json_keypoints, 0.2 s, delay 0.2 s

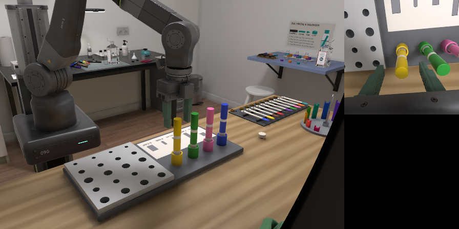R 508 235 160, 0 -1 -100, -6 100 -1, 60. Camera 1061 -174 464, -75 53 -39, 57 82 1
{"arm": {"points": [507.8, 235.4, 279.8, 510.0, 194.7, 160.1, 505.1, 274.6, 159.6]}}

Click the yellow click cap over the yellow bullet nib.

{"arm": {"points": [470.9, 218.8, 334.5, 473.3, 178.3, 214.7, 468.5, 258.2, 214.3]}}
